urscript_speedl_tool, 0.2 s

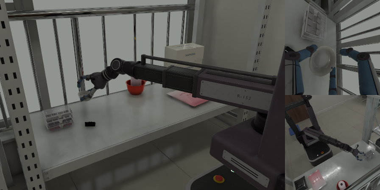R -302 482 1124, -80 58 17, -10 -41 91, 70, tips 0 -53 147, 26 15 145, -40 24 147. Camera 636, 0 41 91, 100 0 0

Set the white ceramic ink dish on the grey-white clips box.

speedl(in_tool([0.159, -0.085, 0.136, 0.00, 0.00, 0.00]), a=5)
rq_move(157)
set_thumb([0.000, 0.000, 0.000])
set_index([0.000, 0.000, 0.000])
set_middle([0.000, 0.000, 0.000])
